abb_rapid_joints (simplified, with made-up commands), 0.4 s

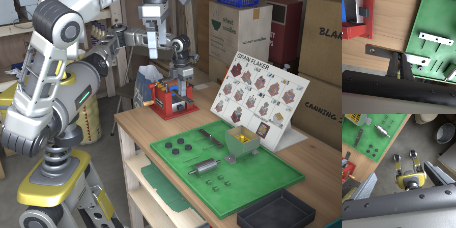R joints 157 -4 -119 61 -19 103 -125, 340 39 506, 0 0 -100, 0 -100 0, 110. L joints 26 96 -25 113 -84 89 61, 332 437 180, 0 0 -100, 65 -76 0, 7. Torso joints 448. Base. Camera 564 -904 817, -18 86 -48, 98 18 -5
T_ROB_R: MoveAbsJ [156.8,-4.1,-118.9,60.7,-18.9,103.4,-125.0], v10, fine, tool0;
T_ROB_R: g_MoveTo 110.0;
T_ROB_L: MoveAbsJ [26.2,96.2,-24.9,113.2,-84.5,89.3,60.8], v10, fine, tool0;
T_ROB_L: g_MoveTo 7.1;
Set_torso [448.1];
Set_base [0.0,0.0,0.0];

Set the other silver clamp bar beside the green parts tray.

T_ROB_R: MoveAbsJ [156.8,-4.0,-118.8,60.7,-18.8,103.4,-125.0], v10, fine, tool0;
T_ROB_L: MoveAbsJ [37.6,66.9,-31.7,109.9,-104.7,103.4,71.7], v300, fine, tool0;
T_ROB_L: g_MoveTo 0.1;
